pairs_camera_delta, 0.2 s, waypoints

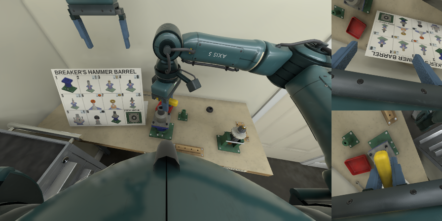R 5 -17 412, 0 64 77, -45 69 -57, 17. L -182 -212 359, 0 64 77, -100 0 0, 110. Base. Head 0 50. Camera 545, 0 -64 -77

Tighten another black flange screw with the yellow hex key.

R: position x=+2 y=+4 z=+7 rotation rx=+0.0 ry=-0.6 rz=-0.8 grip=-17 | head pan=-0.1 tilt=-0.1
